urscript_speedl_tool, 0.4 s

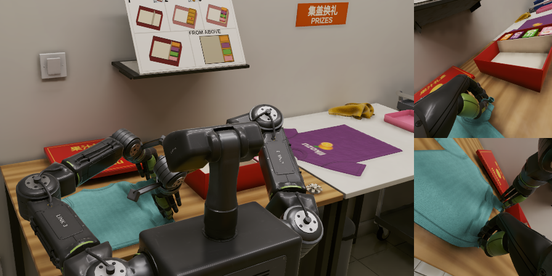R -80 695 1146, 27 95 14, -49 0 87, 0, tips 16 44 122, 21 57 125, 4 55 124, -12 52 122, -27 54 110. L -130 666 1319, 27 95 14, -4 16 -99, 0, tips 16 -44 122, 21 -57 125, 4 -56 124, -13 -52 122, -27 -54 109. Base. Camera 731, 1 37 93, 100 -4 0

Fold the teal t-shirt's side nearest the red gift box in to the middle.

speedl(in_tool([-0.015, 0.000, 0.021, -0.01, 0.20, 0.00]), a=5) # right
rq_move(255) # right
set_thumb([0.000, 0.000, 0.000]) # right
set_index([0.000, 0.000, 0.000]) # right
set_middle([0.000, 0.000, 0.000]) # right
set_ring([0.000, 0.000, 0.000]) # right
set_little([0.000, 0.000, 0.000]) # right
speedl(in_tool([0.029, -0.014, 0.043, -0.13, -0.18, 0.00]), a=5) # left
rq_move(253) # left
set_thumb([0.000, 0.000, 0.000]) # left
set_index([0.000, 0.000, 0.000]) # left
set_middle([0.000, 0.000, 0.000]) # left
set_ring([0.000, 0.000, 0.000]) # left
set_little([0.000, 0.000, 0.000]) # left
set_base([0.000, 0.000, 0.000])
